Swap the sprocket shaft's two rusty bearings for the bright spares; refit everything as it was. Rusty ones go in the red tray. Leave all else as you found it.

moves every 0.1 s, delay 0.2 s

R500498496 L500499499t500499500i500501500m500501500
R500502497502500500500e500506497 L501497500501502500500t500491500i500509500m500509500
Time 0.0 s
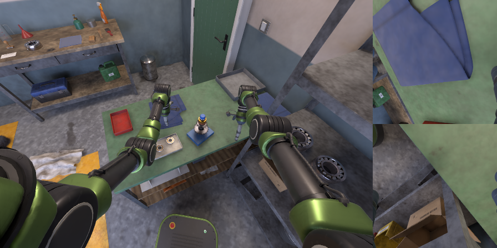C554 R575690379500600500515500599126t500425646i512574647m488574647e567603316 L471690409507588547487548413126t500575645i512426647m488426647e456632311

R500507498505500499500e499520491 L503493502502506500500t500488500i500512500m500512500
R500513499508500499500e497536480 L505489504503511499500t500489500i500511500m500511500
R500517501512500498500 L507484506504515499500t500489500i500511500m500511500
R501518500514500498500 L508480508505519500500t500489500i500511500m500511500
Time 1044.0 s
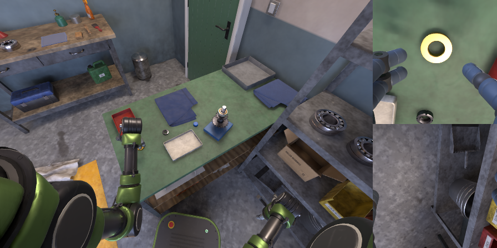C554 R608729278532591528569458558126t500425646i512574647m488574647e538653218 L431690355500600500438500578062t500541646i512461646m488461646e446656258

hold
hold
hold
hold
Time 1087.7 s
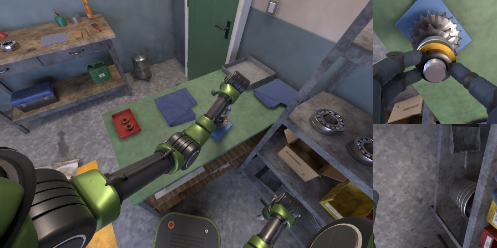C554 R607729278532591528569458558126t500425646i512574647m488574647e537653217 L550654388501600500503500600029t500525644i512478646m488479646e495619306

hold
hold
hold
hold
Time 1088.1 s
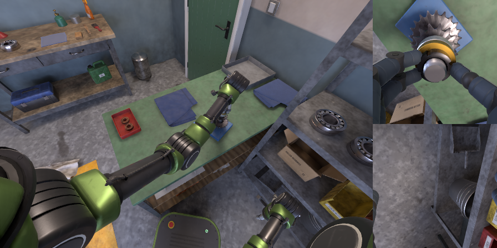C554 R607729278532591528569458558126t500425646i512574647m488574647e537653217 L550654388501600499502501600029t500525644i512478646m488479646e495619307

Lt500483495i500514496m500513496
L498498499t500497499i500503499m500502499
Lt500501500i500499500m500499500
L498498499t500502500i500498500m500498500
Lt500503500i500497500m500497500
Lt500506500i500493500m500492500
Lt500506500i500493500m500490500
Lt500503500m500493500
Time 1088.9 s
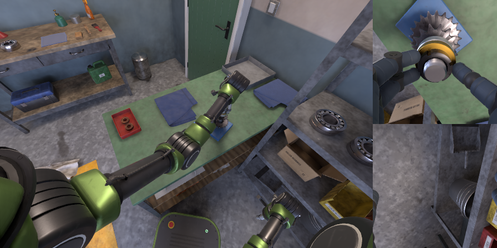C554 R607729278532591528569458558126t500425646i512574647m488574647e537653218 L550654388500600499502501600037t500529644i512475646m488475646e495619307

Lt500501501i500497500
hold
hold
hold
L499495499
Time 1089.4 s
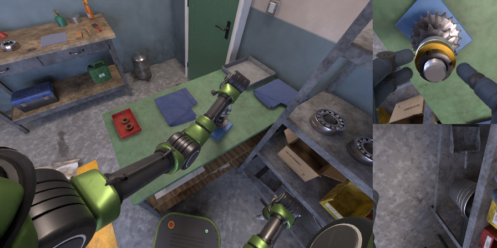C554 R607729278532591528569458558126t500425646i512574647m488574647e537653218 L550654388500600499502501600048t500533645i512468646m488467646e495619307

L499486499
L496475499500499500500
L490465500500497500500
L477465503500494500500
L460476506500489500500
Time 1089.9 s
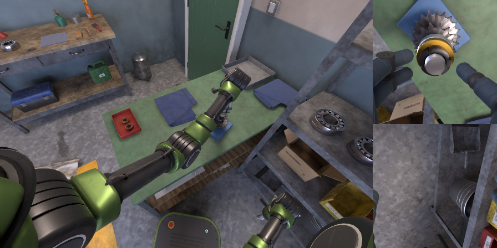C554 R607729278532591528569458558126t500425646i512574647m488574647e537653218 L549646388500600500500500600048t500533645i512468646m488467646e496617308

L444493509500485500500
L436509510500482500500
L436520510500482501500
L441531509500483501500
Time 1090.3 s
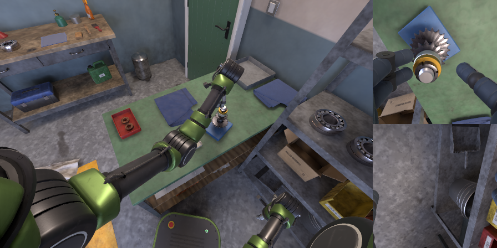C554 R607729278532591528569458558126t500425646i512574647m488574647e537653218 L532644391501600500484500599048t500533645i512468646m488467646e490621309

L449542508500486501500
L461552506500489501500
L473560504500493500500
L485565501500496500500
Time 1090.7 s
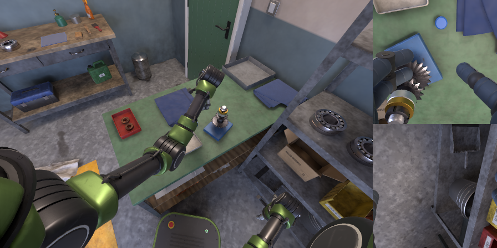C554 R607729278532591528569458558126t500425646i512574647m488574647e537653218 L518655394500600500470500595048t500533645i512468646m488467646e481628307

L492567500
L497566499
L499559499
L500547498501500500500
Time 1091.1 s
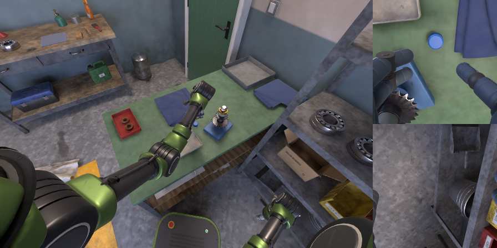C554 R607729278532591528569458558126t500425646i512574647m488574647e537653218 L514680395500600499466501594048t500533645i512468646m488467646e477633304

L500532499
L500518499
hold
hold
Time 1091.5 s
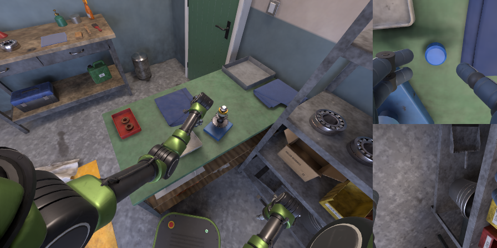C554 R607729278532591528569458558126t500425646i512574647m488574647e537653218 L514690395500600500466500594048t500533645i512468646m488467646e477634303

hold
L499499499
Lt500498500i500501500m500502500
L499504499t500496499i500503500
L500511499t500499500i500501500m500501500
L500517499t500495499i500504500m500504500
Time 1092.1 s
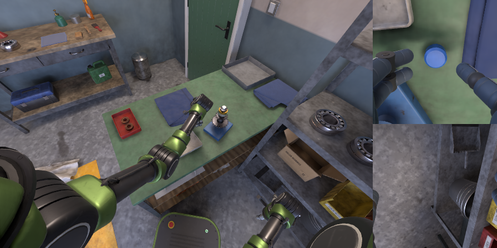C554 R607729278532591528569458558126t500425646i512574647m488574647e537653218 L514691395500600500466500594046t500532645i512469646m488468646e477634303

L500519499t500501500i500500501m500501500
L499518500
L499514499i500499500
L499509499
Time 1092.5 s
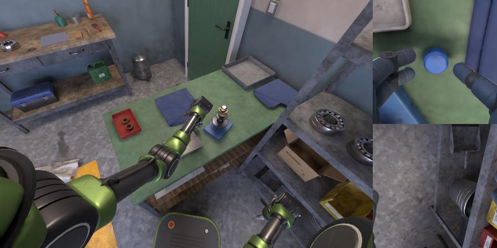C554 R607729278532591528569458558126t500425646i512574647m488574647e537653218 L514696395500600500466500594042t500530645i512470647m488470646e477633303

hold
Lt500501501
hold
L499500500
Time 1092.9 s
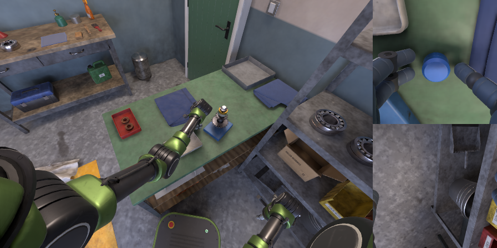C554 R607729278532591528569458558126t500425646i512574647m488574647e537653218 L514699395500600500466500594043t500531645i512470646m488470646e477633303

hold
Lt500494500i500507500m500506500
Lt500488500i500512500m500511500
Lt500488500i500512500m500511500
Lt500493500i500511500m500511500
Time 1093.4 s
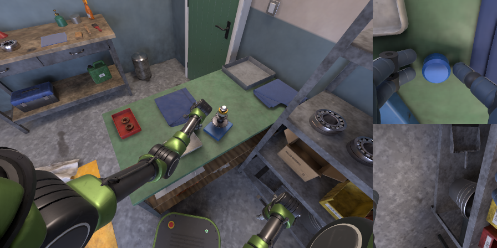C554 R607729278532591528569458558126t500425646i512574647m488574647e537653218 L514700395500600500466500594028t500522645i512478647m488477646e477633303

Lt500501500i500505500m500499500
Lt500488495i500507497m500508497
Lt500474488i500516493m500518493
Lt500469484i500521490m500523491
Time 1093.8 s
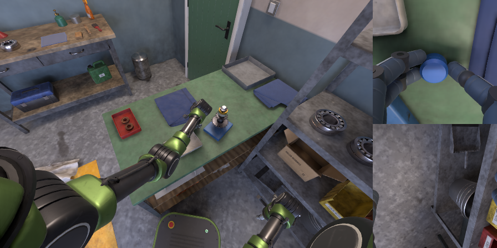C554 R607729278532591528569458558126t500425646i512574647m488574647e537653218 L514699395500600500466500594024t500522646i512482647m488478647e477633303

L500495499t500475488i500518492m500520492
L500486499t500476489m500521492
L500472499t500477490
L499456499
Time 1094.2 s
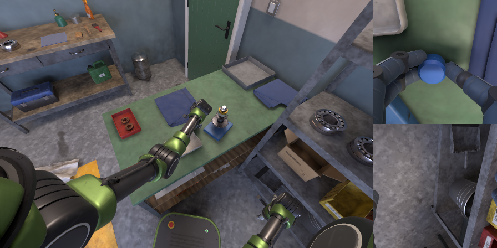C554 R607729278532591528569458558126t500425646i512574647m488574647e537653218 L514698395500600500466500594021t500518644i512482646m488478646e477633303

L499443499
L499435499
L499431499t500474487i500521491m500524490
L501430499t500471485i500523490m500527489
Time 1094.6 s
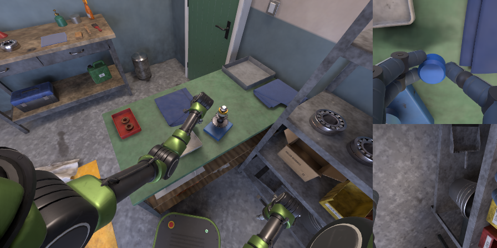C554 R607729278532591528569458558126t500425646i512574647m488574647e537653218 L514679395500600501466499594021t500518644i512482646m488478646e477633303

L505430498t500468482i500526488m500529487
L514433496
L525437494t500468483
L538446491t500469483
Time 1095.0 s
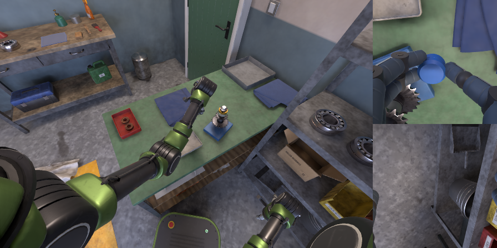C554 R607729278532591528569458558126t500425646i512574647m488574647e537653218 L517657394500600500467500594020t500518644i512482646m488478646e480630306

L549455489500501500500
L558466488500502500500
L562477487
L562488487499502500500
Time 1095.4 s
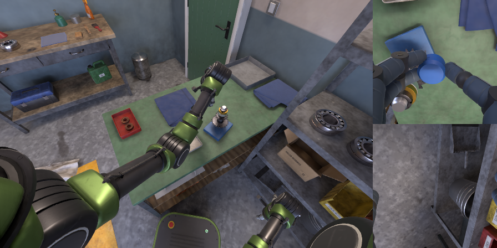C554 R607729278532591528569458558126t500425646i512574647m488574647e537653218 L533643391500600500468499595020t500518644i512482646m488478646e489621310

L554499488
L535510491
L517516495
L504513498
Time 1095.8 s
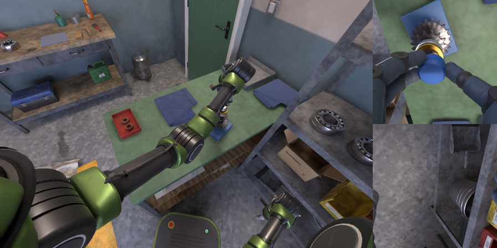C554 R607729278532591528569458558126t500425646i512574647m488574647e537653218 L548642388499600500469500595020t500518644i512482646m488478646e499612310

L500507499
hold
hold
hold
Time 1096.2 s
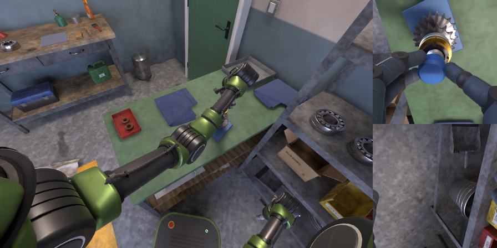C554 R607729278532591528569458558126t500425646i512574647m488574647e537653217 L550646388500600500469500595020t500518644i512482646m488478646e500612309

hold
L497501500499500499500
L496502501498500498500t500469484i500526487m500530486
L495504502497500497500
L495505502497500497500
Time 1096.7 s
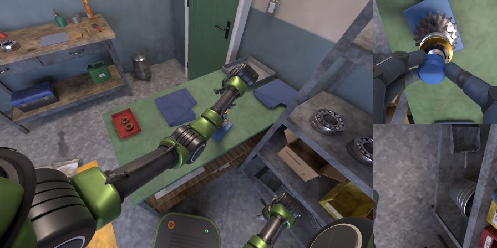C554 R607729278532591528569458558126t500425646i512574647m488574647e537653218 L550646388501600499469501595020t500518644i512482646m488478646e499612309

L497506501
L498506500
L499506499
L499506499
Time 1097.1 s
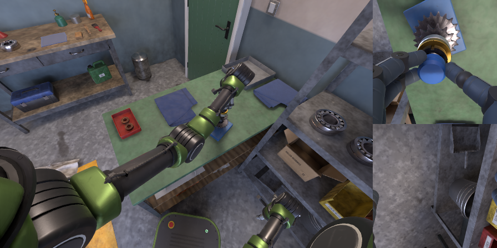C554 R607729278532591528569458558126t500425646i512574647m488574647e537653217 L549648389503600496469505595020t500518644i512483646m488478646e498612310

L499506499
L499506499
L498506499
L498508499
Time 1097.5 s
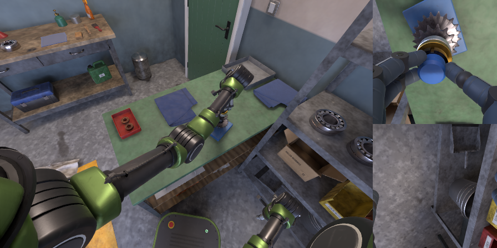C554 R607729278532591528569458558126t500425646i512574647m488574647e537653218 L549650389503600496469505595020t500518644i512483646m488478646e498613310

L498510499
L498512499
L498514499
L498516499t500468482i500525489m500528489
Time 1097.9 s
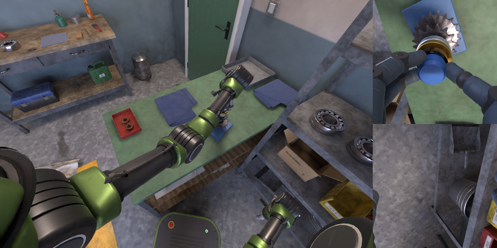C554 R607729278532591528569458558126t500425646i512574647m488574647e538653219 L549651389504600497469504595020t500518644i512483645m488478646e498613311

L498518499
L499519499
L499521499
L499501500
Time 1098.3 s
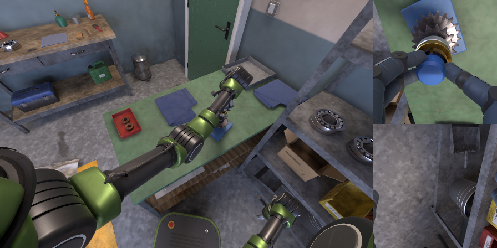C554 R608729279532591528569457558126t500425646i512574647m488574647e538653219 L550651390504600497469504595020t500517643i512482645m488477646e498613312

hold
hold
L499502499
Lt500470484i500527488m500530488
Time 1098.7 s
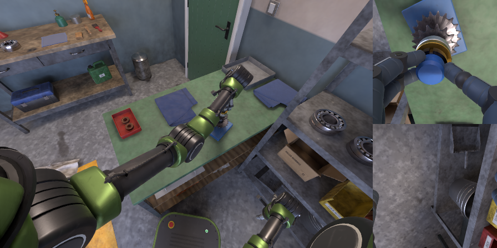C554 R607729278532591528569458558126t500425646i512574647m488574647e537653218 L549651389503600496469505595020t500516643i512481646m488477646e498612311

hold
L499501498
L499498498
L499496498
hold
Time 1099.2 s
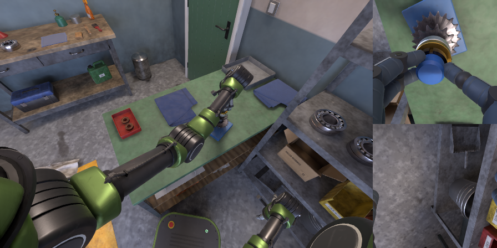C554 R607729278532591528569458558126t500425646i512574647m488574647e537653218 L549651389503600496469505595020t500517643i512482646m488477646e498613310

hold
hold
Lt500482492i500515494m500517494
L499496499t500498500i500501500m500502500
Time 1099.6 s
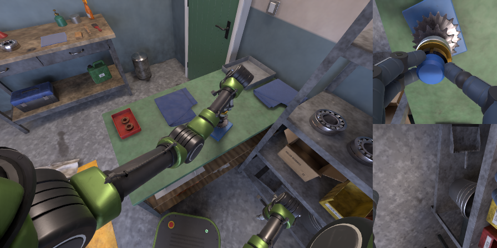C554 R607729278532591528569458558126t500425646i512574647m488574647e537653217 L549650388503600496469505595020t500517643i512482646m488477647e498613310

Lt500501500i500499500m500499500
L499496499t500502500i500498500m500497500
Lt500502499i500497499m500497499
Lt500507500i500492500m500494500
Lt500516501i500484500m500489500
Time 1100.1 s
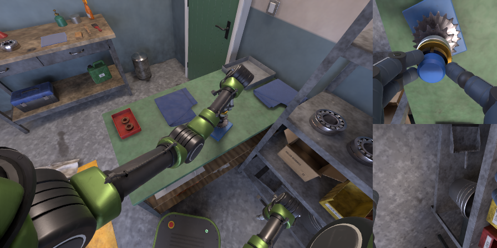C554 R607729278532591528569458558126t500425646i512574647m488574647e537653218 L549649389503600496469505595027t500521644i512478646m488474647e498612310

L498500499i500487500m500492500
Lt500509501i500492500
Li500498500
hold
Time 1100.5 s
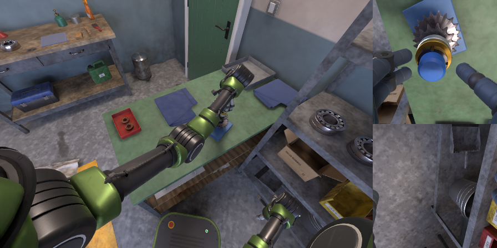C554 R607729278532591528569458558126t500425646i512574647m488574647e537653218 L549649389503600496469505595054t500536645i512465646m488465647e498612310

hold
L499498499
hold
L499493499t500501500
L499485499
L493476497
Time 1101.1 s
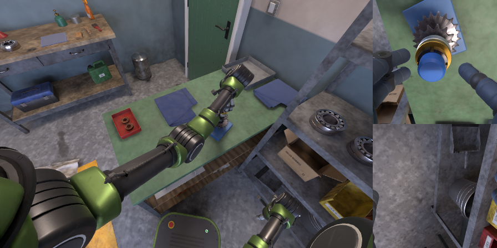C554 R607729278532591528569458558126t500425646i512574647m488574647e537653218 L549649389503600496469505595054t500536645i512465646m488465647e498612310

L481471495500501500500
L465472491501501501500
L450479488501502501500
L439486485502502501500
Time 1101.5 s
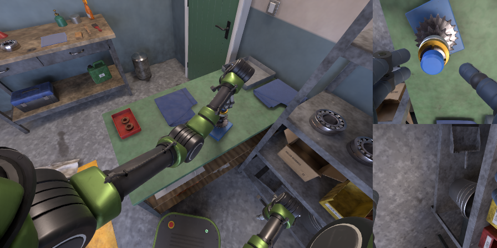C554 R607729278532591528569458558126t500425646i512574647m488574647e537653218 L543640387503600497470504595055t500537645i512465646m488465647e496614310

L433492483501503502500
L432494483502502502500
L435495484501502502500
L442496486501502502500
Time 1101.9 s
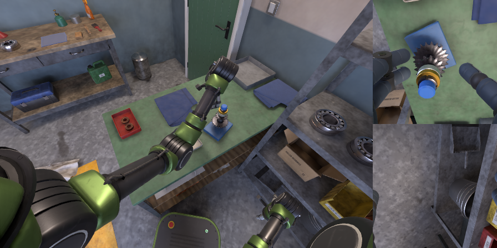C554 R607729278532591528569458558126t500425646i512574647m488574647e537653218 L522637382501600499472501596055t500537645i512465646m488465647e486626306

L453497488
L468498492501501501500
L482499495
hold
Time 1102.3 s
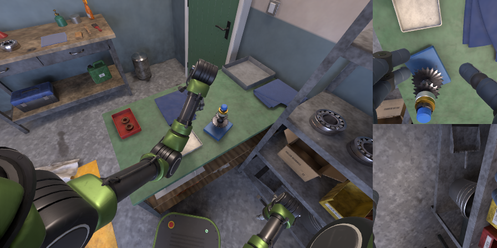C554 R608729278532591528569458558126t500425646i512574647m488574647e537653218 L509636379500600500474500597055t500537645i512465646m488465647e478633303

hold
hold
hold
hold
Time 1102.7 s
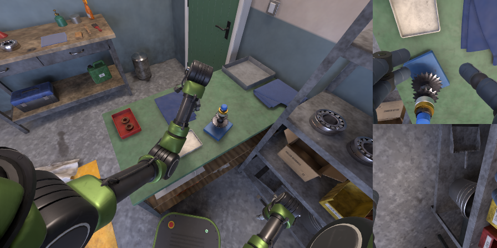C554 R607729278532591528569458558126t500425646i512574647m488574647e537653218 L507636379500600500474500597055t500537645i512465646m488465647e477634303

hold
hold
hold
hold
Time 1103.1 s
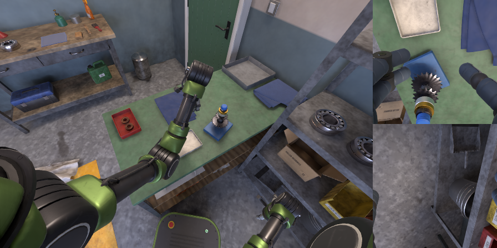C554 R607729278532591528569458558126t500425646i512574647m488574647e537653218 L507636379500600500474500597055t500537645i512465646m488465647e477634303

hold
hold
hold
hold
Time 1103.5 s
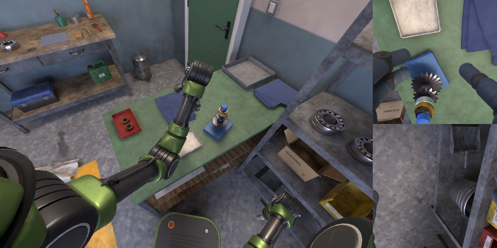C554 R607729278532591528569458558126t500425646i512574647m488574647e537653218 L507636379500600500474500597055t500537645i512465646m488465647e477634303

done
